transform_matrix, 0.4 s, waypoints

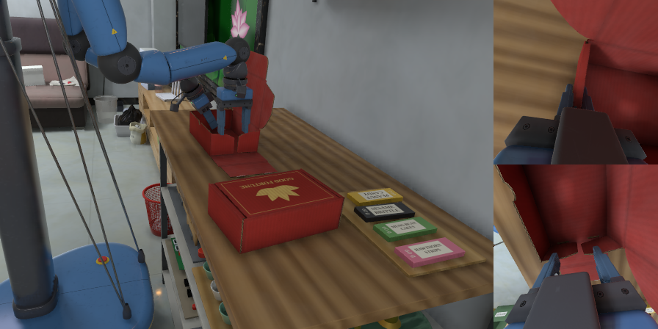R 486 -112 83, 2 0 -100, 100 5 2, 66. L 489 119 27, 52 4 -85, 5 -100 -1, 14. Base. Camera 129 -1119 431, 35 85 -39, 94 -35 7
right matrix: -0.050 0.999 0.018 0.486 0.999 0.050 0.000 -0.112 -0.001 0.018 -1.000 0.083; gripper: 0.066
left matrix: 0.850 0.050 0.524 0.489 0.035 -0.999 0.038 0.119 0.525 -0.014 -0.851 0.027; gripper: 0.014
base: 0.000 0.000 0.000

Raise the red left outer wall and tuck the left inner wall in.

right matrix: -0.049 0.999 0.015 0.486 0.999 0.049 0.000 -0.111 -0.001 0.015 -1.000 0.079
left matrix: 0.844 0.053 0.534 0.493 -0.011 -0.993 0.117 0.124 0.536 -0.105 -0.837 0.008; gripper: 0.029
